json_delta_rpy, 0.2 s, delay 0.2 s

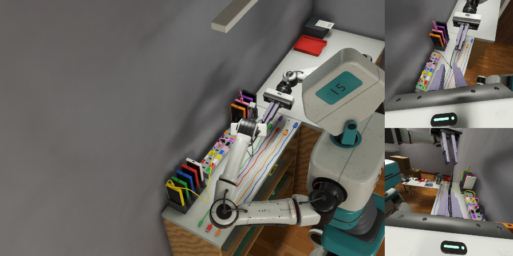R 435 -128 177, 1 97 -24, 100 -1 0, 6. L 430 4 257, 28 -58 -77, -90 -43 0, 25. Base. Camera -139 1036 1544, 44 -53 -72, -83 -55 -11

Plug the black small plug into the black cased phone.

{"right": {"position": {"x": -1.7, "y": 10.1, "z": 1.5}, "rotation": {"roll": 3.3, "pitch": -0.1, "yaw": 0.0}, "grip": 0.00}, "left": {"position": {"x": -0.4, "y": -20.4, "z": -3.5}, "rotation": {"roll": 0.0, "pitch": 0.2, "yaw": -9.1}}}
